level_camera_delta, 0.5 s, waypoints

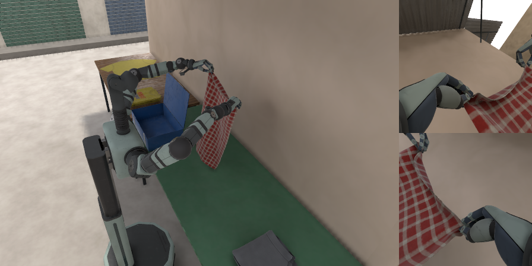R 203 704 1196, 39 71 59, 52 -70 49, 0, tips 14 44 101, 20 46 105, 3 45 104, -10 41 102. L 77 623 1450, 77 56 -31, -52 83 19, 0, tips 11 -44 101, 18 -45 105, 2 -47 105, -11 -41 102. Base. Camera 1330, 1 59 80, 100 -2 0

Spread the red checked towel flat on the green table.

R532466514504514481500t502517490i497484493m501493497r500500500 L523531528501478502500t505482490i499516492m502508496r500500500 B500500500
